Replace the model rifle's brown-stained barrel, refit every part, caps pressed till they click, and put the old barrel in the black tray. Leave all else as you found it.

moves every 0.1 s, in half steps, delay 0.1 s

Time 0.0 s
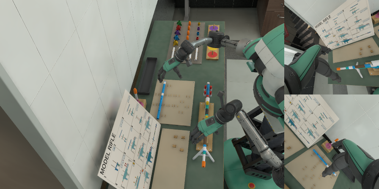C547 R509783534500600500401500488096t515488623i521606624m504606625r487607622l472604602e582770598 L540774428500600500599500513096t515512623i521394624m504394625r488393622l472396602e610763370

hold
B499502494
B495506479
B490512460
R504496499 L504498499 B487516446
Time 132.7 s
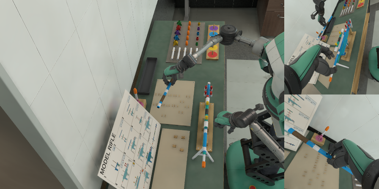C547 R508796542495600502408495538011t515532624i524559625m506558625r490541561l480537557e596755586 L565775437501600500555499417036t515479625i524428625m506428625r490460566l478461559e626756356

R512492616502506500500
R512492616502508500500
R512492616501508502500
R514492616500508502500
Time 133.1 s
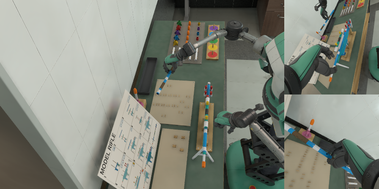C547 R510794565495600504409494542011t515532624i524559625m506558625r490541561l480537557e607755596 L565775437501600500555499417036t515479625i524428625m506428625r490460566l478461559e626756356

R514492616500506502500
R514492614502506500500
R512492614502506500500
R512490614501508502500
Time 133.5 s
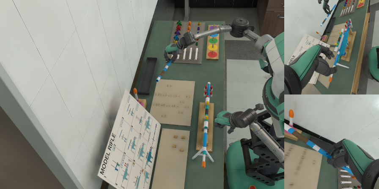C547 R513793588494600504411493546011t515532624i524559625m506558625r490541561l480537557e616756602 L565775437501600500555499417036t515479625i524428625m506428625r490460566l478461559e626756356

R512490616501508502500
R514492614501506502500
R514492612501506502500
R513492608501506502500
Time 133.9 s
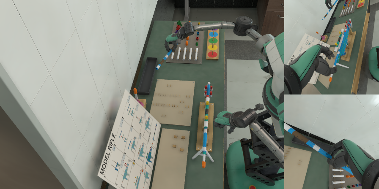C547 R515791611493600505414491550011t515532624i524559625m506558625r490541561l480537557e623757606 L565775437501600500555499417036t515479625i524428625m506428625r490460566l478461559e626756356

R510494589501506502500
R508496563e501492502
R504496536502504500500
R502496519
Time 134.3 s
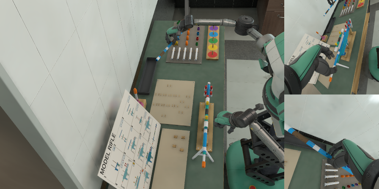C547 R516790628492600505415490552011t515532624i524559625m506558625r490541561l480537557e625756606 L565775437501600500555499417036t515479625i524428625m506428625r490460566l478461559e626756356

hold
R501500502500500500500
hold
hold
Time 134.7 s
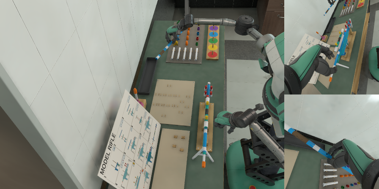C547 R517790629492600506416490553011t515532624i524559625m506558625r490541561l480537557e625756606 L565775437501600500555499417036t515479625i524428625m506428625r490460566l478461559e626756356

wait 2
B499496504
B496488511
B494479520
B492471527
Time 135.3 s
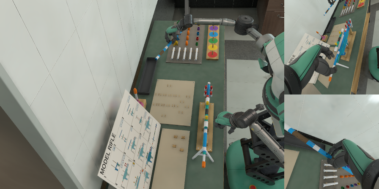C547 R515789628492600506415490552011t515532624i524559625m506558625r490541561l480537557e624756608 L566775437501600500556499417036t515479625i524428625m506428625r490460566l478461559e629756358

B490464535
B488458541
B487453546
B486450548
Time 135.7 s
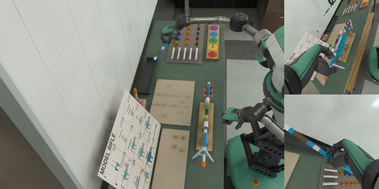C547 R507790629491600505411490544011t515532624i524559625m506558625r490541561l480537557e618756618 L576775443501600500564499423036t515479625i524428625m506427625r490460566l478461559e645756369

B486449550
R500500502 B486449549
B487451547
B488455543
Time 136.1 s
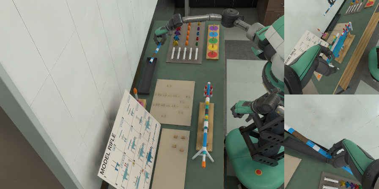C547 R496790627491600504406490532011t515532624i524559625m506558625r490541561l480537557e606756631 L589775452501600500574499432036t515479625i524428625m506427625r490460566l478461559e668756388

B489460539
B490467532
B492475525
B495483516
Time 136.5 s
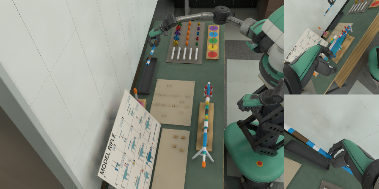C547 R487790624491600502403490521011t515532624i524559625m506558625r490541561l480537557e596756640 L599775461501600500581499441036t515479625i524428625m506427625r490460566l478461559e684756406

B498492508
hold
hold
hold
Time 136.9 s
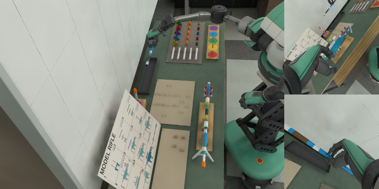C547 R484790623491600502402490518011t515532624i524559625m506558625r490541561l480537557e593756642 L601775463501600500582499443036t515479625i524428625m506427625r490460566l478461559e688756411

hold
hold
hold
hold
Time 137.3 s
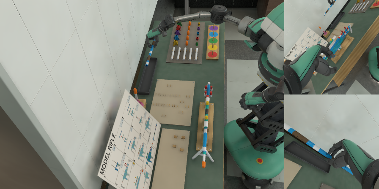C547 R484790623490600502402490518011t515532624i524559625m506558625r490541561l480537557e593756642 L601775463501600500582499443036t515479625i524428625m506427625r490460566l478461559e688756411

hold
hold
hold
R495522503
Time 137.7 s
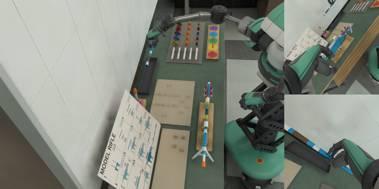C547 R484790623490600502402490518011t515532624i524559625m506558625r490541561l480537557e593756642 L601775463501600500582499443036t515479625i524428625m506427625r490460566l478461559e688756411

R487546503
R478578505500498500500
R471596508
R469608511498498501500
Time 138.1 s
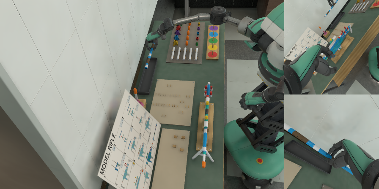C547 R482798623491600502402490518011t515532624i524559625m506558625r490541561l480537557e592758641 L601775463501600500582499443036t515479625i524428625m506427625r490460566l478461559e688756411

R469608509498498501500
R471610510500498502500
R471610508500498502500
R476610507500498502500
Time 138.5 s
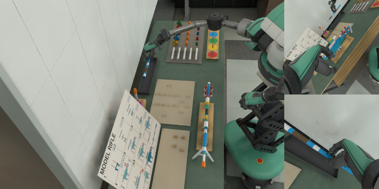C547 R475820625491600501402490516011t515532624i524559625m506558625r490541561l480537557e587765635 L601775463501600500582499443036t515479625i524428625m506427625r490460566l478461559e688756411

R482606506
R491588504
R498564501
R500536500
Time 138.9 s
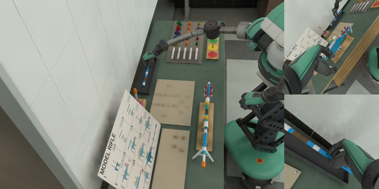C547 R471840626490600501402490515011t515532624i524559625m506558625r490541561l480537557e582774626 L601775463501600500582499443036t515479625i524428625m506427625r490460566l478461559e688756411

R500518502
R500506500500500500500
R500502500
hold
